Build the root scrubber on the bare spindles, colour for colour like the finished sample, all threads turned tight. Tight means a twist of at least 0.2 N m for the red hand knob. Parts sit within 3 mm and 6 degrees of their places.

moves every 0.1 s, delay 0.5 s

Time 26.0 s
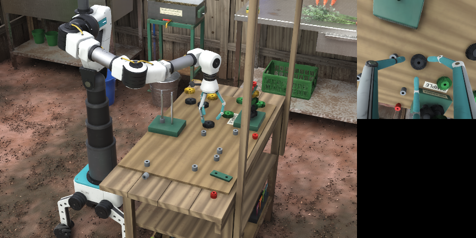C531 R533808773499600500559500580073t500457699i537521700m463521699e452730732

R501519505
R500512503
hold
R499500501
hold
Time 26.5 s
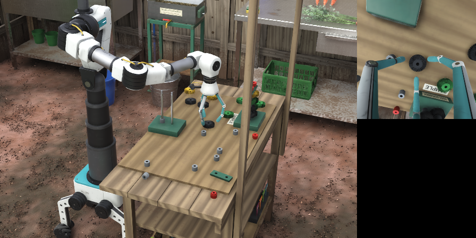C531 R534811774500600500560500580073t500457699i537521700m463521699e452732733

hold
Rt500503500i498499500m502499500
Rt500508500i493496500m507496500
Rt500501500i498499500m502499500
Rt500510499i487493498m513493498
Rt500502500i498499500m502499500
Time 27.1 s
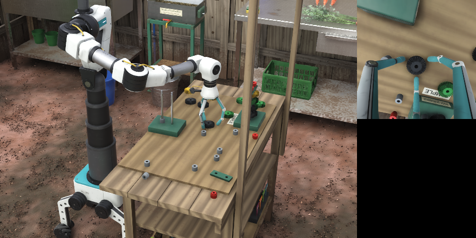C531 R534816775500600500560500580073t500457699i537521700m463521699e452735734

Rt500504500i496498500m504498500
Rt500507499i491494498m509494498
Rt500519495i476486493m524486493
R499498501t500529492i464479487m536479487
R498489501t500526493i468482489m532482489
R497477501500499499500t500522494i471483490m529483490
